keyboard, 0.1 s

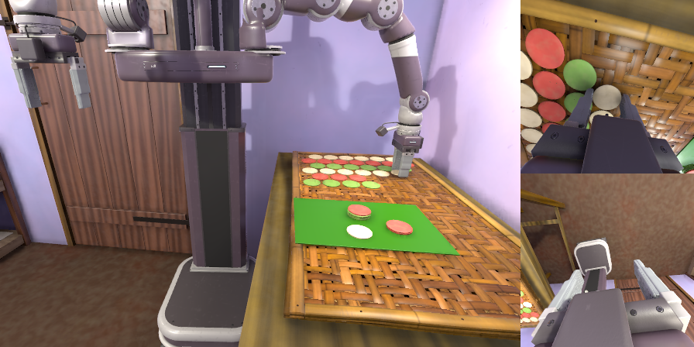R -412 75 585, 0 100 0, -100 0 2, 94. L 464 322 863, 0 100 0, -9 0 -100, 51. Base. Camera 377, 0 37 93, 100 -1 0

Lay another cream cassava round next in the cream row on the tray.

L> a1 r4 s1 z4
